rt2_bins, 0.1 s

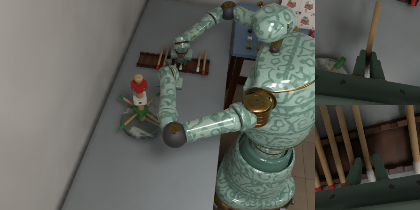R 584 -174 31, 9 -31 -95, -96 -28 0, 25. L 516 111 133, 14 -46 -88, -96 -28 0, 10. Base. Camera 106 1034 1232, 30 -56 -77, -89 -45 -1

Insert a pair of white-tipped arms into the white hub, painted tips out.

0 128 128 127 128 128 128 197 128 128 128 128 128 128 255 128 128 128
